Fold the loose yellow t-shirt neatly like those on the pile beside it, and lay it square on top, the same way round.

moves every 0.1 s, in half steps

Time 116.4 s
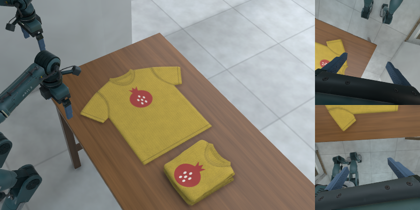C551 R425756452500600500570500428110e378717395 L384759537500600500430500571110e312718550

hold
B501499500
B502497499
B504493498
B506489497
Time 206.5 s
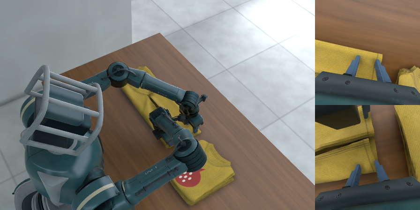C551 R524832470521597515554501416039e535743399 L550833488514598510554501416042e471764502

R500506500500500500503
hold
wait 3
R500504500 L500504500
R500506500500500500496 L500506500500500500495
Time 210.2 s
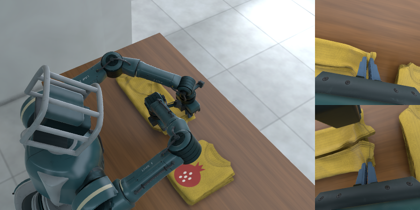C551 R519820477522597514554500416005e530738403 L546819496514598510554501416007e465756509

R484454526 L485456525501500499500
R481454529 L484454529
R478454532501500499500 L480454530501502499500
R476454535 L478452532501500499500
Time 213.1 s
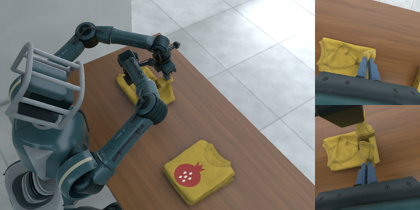C551 R493799516524596517554501416005e503732437 L520799534517598512554501416007e438747541

B500537500
B500536501
B500534501
B501531500
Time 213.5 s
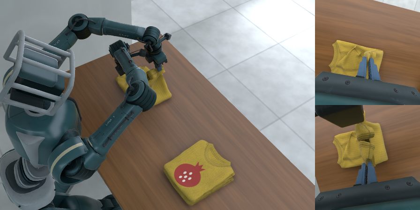C551 R484799529524596517554501416005e494732450 L511799547517598512554501416007e429747554

B501528500
B500525500
B500521500
B500517500
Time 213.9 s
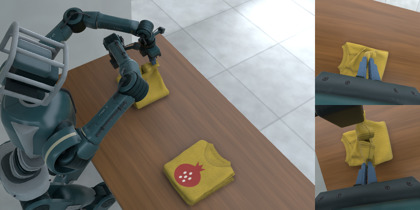C551 R478799539524596517554501416005e488732459 L505799556517598512554501416007e423747563

B500512500
B500507500
hold
hold
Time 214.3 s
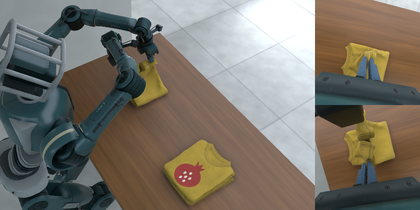C551 R476799541524596517554501416005e486732462 L503799559517598512554501416007e421747566

hold
hold
hold
R495512509496500499500 L496512510494500497500
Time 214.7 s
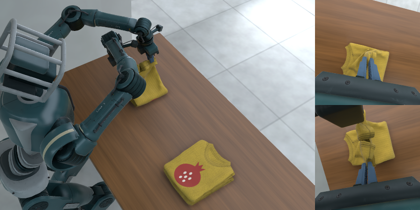C551 R476800541524596517554501416005e486732462 L503800559517598512554501416007e421747566

R491524519491500495500 L492524520490500496500
R488532524489500495500 L490532526487500496500
R491532522490500496500 L491532522489500495500
R492532517490500496500 L492530517489500495500
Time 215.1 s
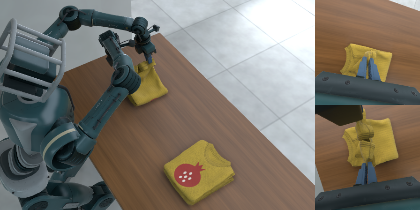C551 R474806546528596509554492416005e482737470 L501806564520598503554491416007e416751572

R491532519491500495500 L491532519489502495500
R489534517491500495500 L491534519489502495500
R491534516491502497500 L492536517489500495500
R492536514491502497500 L493536516489500495500
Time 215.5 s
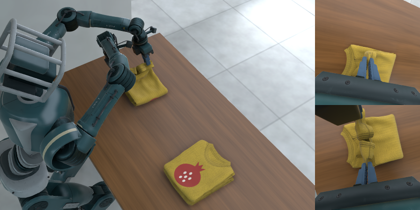C551 R472813550530595503553485417005e477742477 L499814567524597494553482417007e412757577

R492536514491500497500 L493536516489500495500
R492536514493500496500 L493536513489500495500
R493538513494500497500e487542526 L493538513489500495500
R495540511493500499500e492552523 L493540513490500496500
